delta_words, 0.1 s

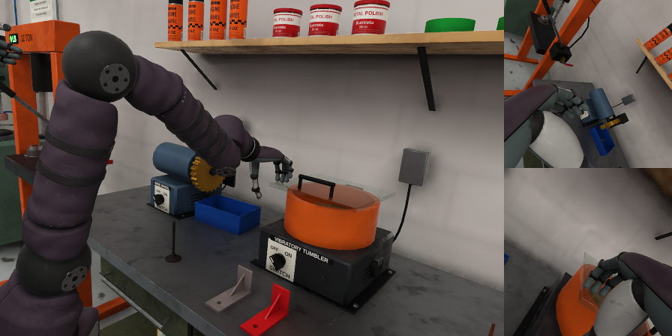R 69 284 968, 27 92 28, 64 -39 66, 74, tips 15 -3 140, 21 87 141, 4 87 141, -13 88 136, -27 90 121. L -565 -56 861, 90 29 33, 41 -34 -84, 114, tips 15 24 137, 21 -109 141, 4 -109 141, -13 -110 136, -28 -111 118. Camera 547, 2 24 97, 100 -7 0

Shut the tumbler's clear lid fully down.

R left 1 down 19 near 1 tipnear 1 tipleft 1 close 1t500500500i500500500m500499500r500500500l500500500 L right 0
